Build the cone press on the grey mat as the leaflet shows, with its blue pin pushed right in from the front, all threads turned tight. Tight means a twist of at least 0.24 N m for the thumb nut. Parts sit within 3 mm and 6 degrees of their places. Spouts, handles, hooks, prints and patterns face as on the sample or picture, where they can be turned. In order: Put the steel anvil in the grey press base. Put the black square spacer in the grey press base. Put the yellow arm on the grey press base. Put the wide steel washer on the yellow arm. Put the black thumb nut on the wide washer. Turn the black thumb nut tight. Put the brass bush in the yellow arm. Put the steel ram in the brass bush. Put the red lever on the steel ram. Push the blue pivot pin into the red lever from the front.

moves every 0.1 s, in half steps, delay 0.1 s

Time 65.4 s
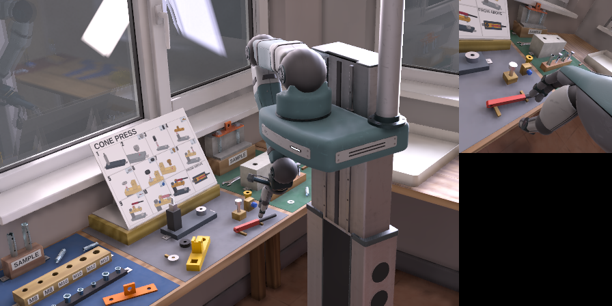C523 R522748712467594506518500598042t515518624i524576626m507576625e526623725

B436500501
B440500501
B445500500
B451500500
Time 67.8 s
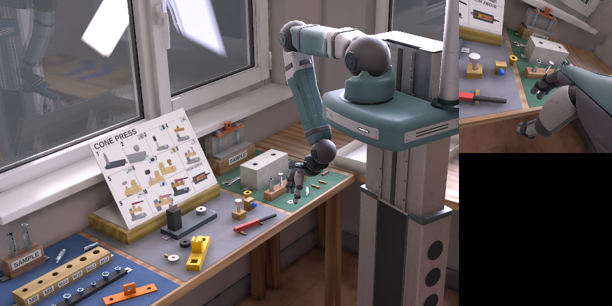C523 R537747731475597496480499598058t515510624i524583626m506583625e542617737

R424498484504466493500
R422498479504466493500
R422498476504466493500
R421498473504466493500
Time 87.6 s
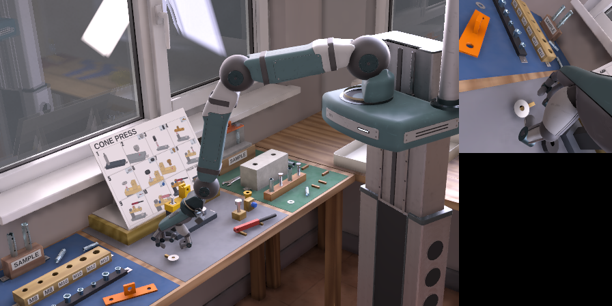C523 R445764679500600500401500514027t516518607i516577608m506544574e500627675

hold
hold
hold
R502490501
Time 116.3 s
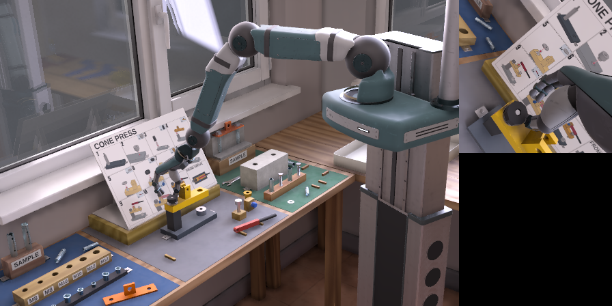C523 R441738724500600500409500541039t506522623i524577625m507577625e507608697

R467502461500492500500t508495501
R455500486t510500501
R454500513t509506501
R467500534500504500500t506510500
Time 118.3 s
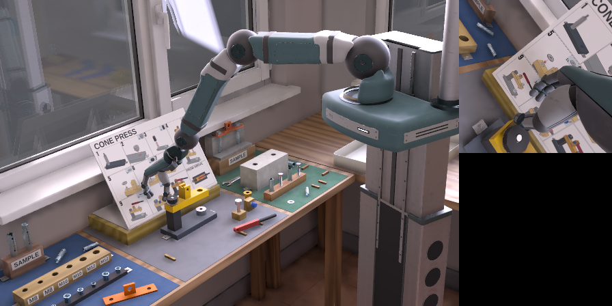C523 R433739727500600500409500541037t525524624i524577625m507577625e507613698

R550504485t490494500
R543504460500496500500t493490501
R533504445501492498500t497486502
R518504460t503487502
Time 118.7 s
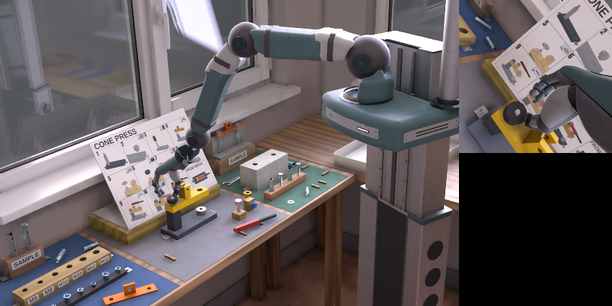C523 R441739725500600500409500542035t509527622i524577625m507577625e507609698

R505502482500498500500t505493501
R501500498t504500500
hold
Rt502503500
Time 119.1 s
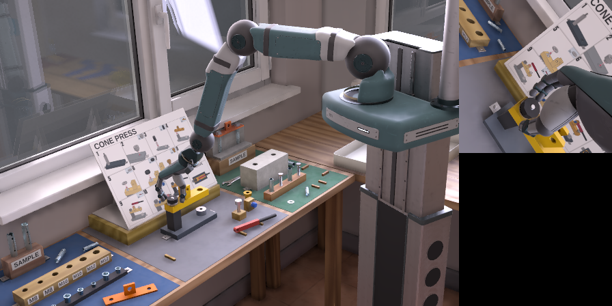C523 R443739719500600500408500539047t513515624i524577625m507577625e506607696

hold
R495500501
R487500506
R478500499500498500500
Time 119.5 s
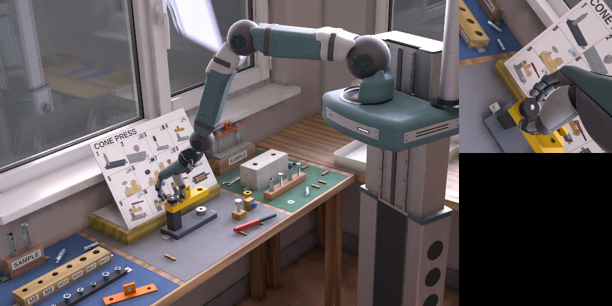C523 R443739720500600500408500539044t515517624i524577625m507577625e506607696

R469502482500494500500
R457500482
R452500500t502506500
R459500523t501509500
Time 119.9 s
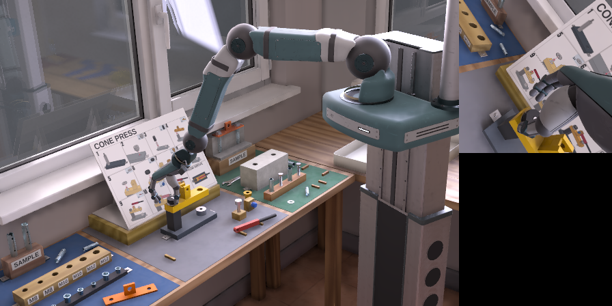C523 R436739717501600500407501537052t515510625i524577625m507577625e505612694

R475500543502504501500t499512499
R495498550501508503500t495515499
R517500547501508503500t491518499
R533500535502506501500t484521499
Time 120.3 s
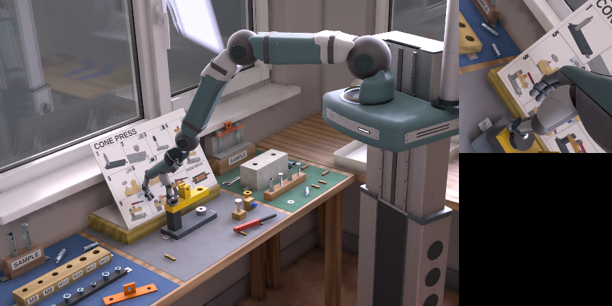C523 R433739723501600499408501540056t533506624i524577625m507577625e506614696

R542500515t475521500
R541498489t466518501
R537498463503492499500t460512501
R527502460501490498500t457505501
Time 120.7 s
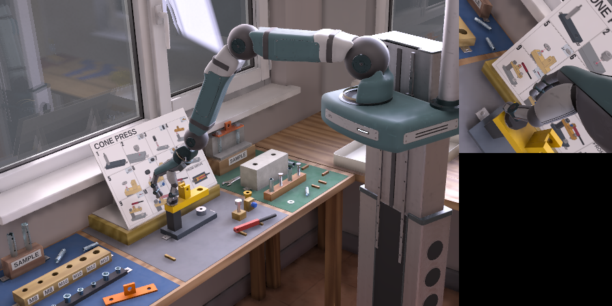C523 R440739725499600499410500544037t549525620i524577625m507577625e507610699

R517506475t460498501
R506512490t466493501
R498516496501496498500t474495498
R497508494t485494499
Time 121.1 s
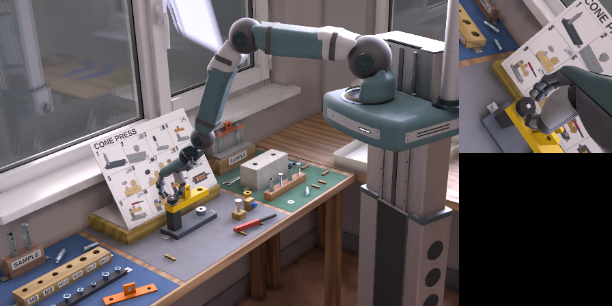C523 R444738720500600499409500541034t508528621i524577625m507577625e507607697

R499498493502498501500t507492503
R500498496502498501500t514494504
Rt515496503
R500500500503496499500t510498501
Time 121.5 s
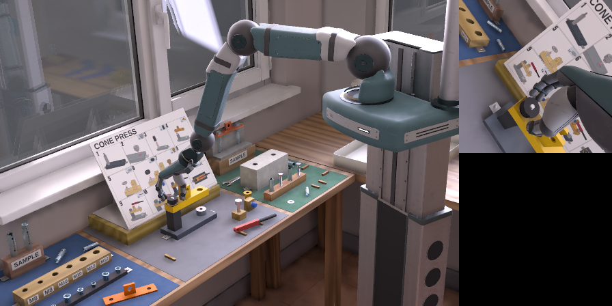C523 R443739719500600500408500539043t508519624i524577625m507577625e506607696

R501498498509488496500
R501498498515480495500
R500500500517474494500
R501500498519472495500
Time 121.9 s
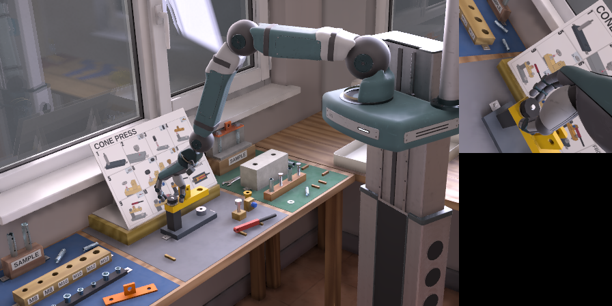C523 R443739719502600508404500528044t515517624i524577625m507577625e506607696

R500500496521472496500
R500500496520474497500
R500502496519476499500
R501502498513484498500
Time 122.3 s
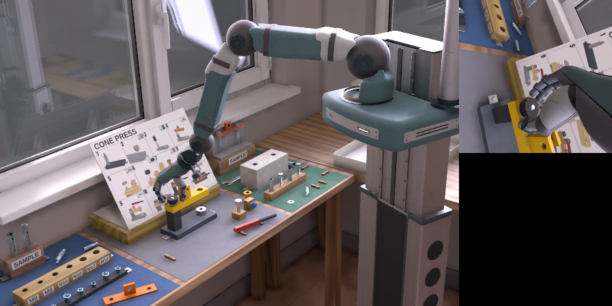C523 R443739719502597523400500508044t515517624i524577625m507577625e505607694

R501500498505492499500
hold
hold
hold
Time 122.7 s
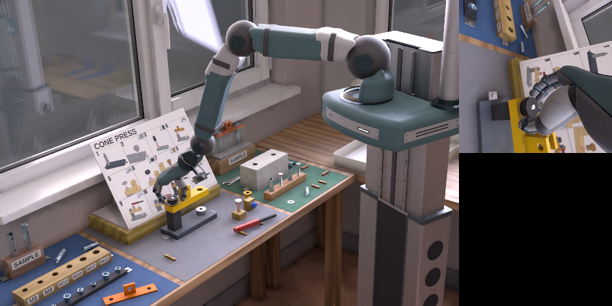C523 R443739719501596527400500502044t515517624i524577625m507577625e505607694

Rt500505500i500495500m500496500
hold
Rt500505500i500495500m500496500
Rt500504500i500495500m500496500
Rt500504500i500495500m500496500
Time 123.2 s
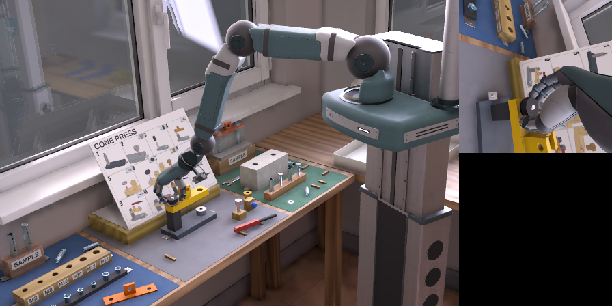C523 R443739719501596527400500503036t515521624i524572625m507573625e505607694

Rt500504500i500494500m500496500
Rt500505500i499500500m500496500
Rt500505499i499496499m500498500
Rt501516496i499491498m499494498
Rt502524492i498486496m499489496
R499500502497506501500
